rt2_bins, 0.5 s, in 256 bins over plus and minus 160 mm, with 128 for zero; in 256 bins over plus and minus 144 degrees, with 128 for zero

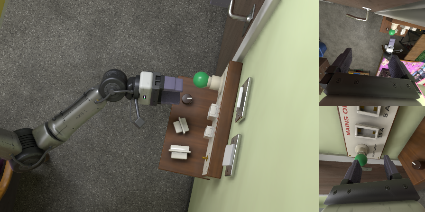R 554 -20 173, 99 12 -7, -2 -33 -94, 57. L 607 165 511, 0 0 -100, 0 -100 0, 94. Camera 570 -274 1393, -4 17 -99, 98 21 -1

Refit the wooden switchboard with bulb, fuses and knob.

0 114 81 89 87 129 146 91 128 128 128 128 128 128 0
